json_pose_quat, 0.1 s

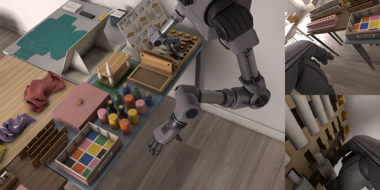R -60 -439 65, -28 57 -77, -82 -56 -11, 7, tips 13 33 124, 22 65 125, 5 44 66, -12 41 58, -27 38 53. L 333 301 322, -6 7 -100, -99 13 7, 96, tips 15 12 123, 26 -105 124, 5 -106 125, -16 -106 122, -40 -102 103. Base. Camera 564 931 1377, -17 -65 -75, -93 35 -9
{"right": {"position": [-0.060, -0.439, 0.065], "rotation": [0.202, -0.842, 0.422, 0.268], "gripper": 0.007, "thumb": [0.013, 0.033, 0.124], "index": [0.022, 0.065, 0.125], "middle": [0.005, 0.044, 0.066], "ring": [-0.012, 0.041, 0.058], "little": [-0.027, 0.038, 0.053]}, "left": {"position": [0.333, 0.301, 0.322], "rotation": [0.000, -0.659, 0.751, 0.047], "gripper": 0.096, "thumb": [0.015, 0.012, 0.123], "index": [0.026, -0.105, 0.124], "middle": [0.005, -0.106, 0.125], "ring": [-0.016, -0.106, 0.122], "little": [-0.040, -0.102, 0.103]}, "base": [0.000, 0.000, 0.000]}

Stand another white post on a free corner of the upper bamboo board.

{"right": {"position": [-0.038, -0.445, 0.096], "rotation": [0.225, -0.861, 0.386, 0.245], "gripper": 0.000, "thumb": [0.016, 0.041, 0.122], "index": [0.021, 0.057, 0.123], "middle": [0.005, 0.044, 0.064], "ring": [-0.011, 0.041, 0.057], "little": [-0.027, 0.039, 0.051]}, "base": [0.000, 0.000, 0.001]}
